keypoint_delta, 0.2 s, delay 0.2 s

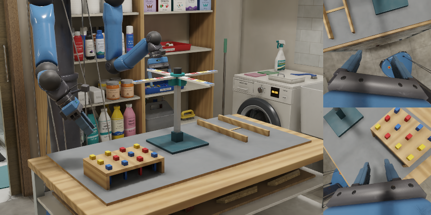R -265 474 1486, 57 82 4, 7 0 -100, 42. L -5 415 2027, 15 92 -36, -98 9 -18, 84. Base. Camera 612, 0 26 97, 100 0 0

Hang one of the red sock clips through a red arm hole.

R501500499 L501500499500501501500501501 B510403614
